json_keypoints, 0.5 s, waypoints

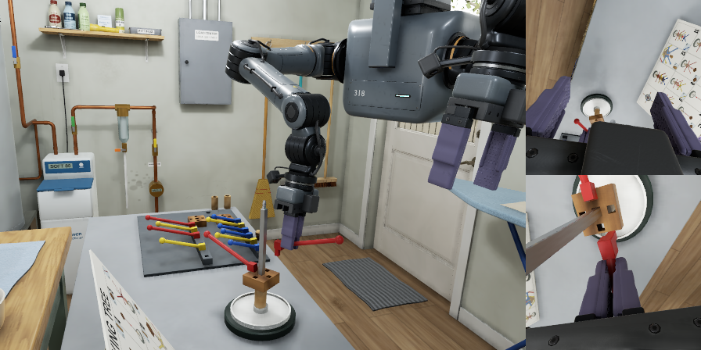R 461 50 199, 18 3 -98, -97 -14 -19, 8. L 522 413 434, 12 -10 -99, 98 -15 13, 94. Base. Camera 1037 610 550, -64 -73 -24, -76 65 4
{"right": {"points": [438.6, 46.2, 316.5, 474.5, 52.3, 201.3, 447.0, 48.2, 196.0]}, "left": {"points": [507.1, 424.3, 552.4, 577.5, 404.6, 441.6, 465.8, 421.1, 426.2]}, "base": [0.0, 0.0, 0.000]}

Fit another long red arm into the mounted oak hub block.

{"right": {"points": [444.8, 42.0, 301.1, 477.3, 47.7, 185.3, 457.5, 44.8, 181.4]}, "left": {"points": [506.7, 424.1, 552.1, 577.2, 404.2, 441.3, 465.5, 420.8, 425.9]}, "base": [0.1, 0.4, 0.000]}
